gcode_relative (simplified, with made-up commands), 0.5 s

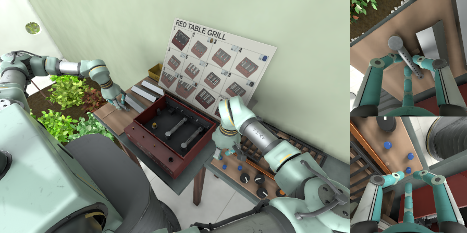R 486 -170 56, 0 -1 -100, -53 85 0, 23, tips 0 -20 146, 17 10 147, -17 9 146. L 401 404 19, 12 0 -99, 99 1 12, 23, tips 0 18 146, 20 -11 146, -14 -10 146. Base. Camera 147 -286 676, 44 47 -77, 67 -74 -7

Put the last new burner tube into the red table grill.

T1 G91 G1 X-0.2 Y-0.4 Z0.0 A0.0 B0.0 C0.0 S23.2
T2 G91 G1 X3.6 Y-13.6 Z56.3 A0.0 B0.3 C4.9 S5.4
T2 M100 (thumb) 0.0 1.5 0.8
T2 M100 (index) 3.9 -2.4 1.9
T2 M100 (middle) -4.7 -0.6 1.7
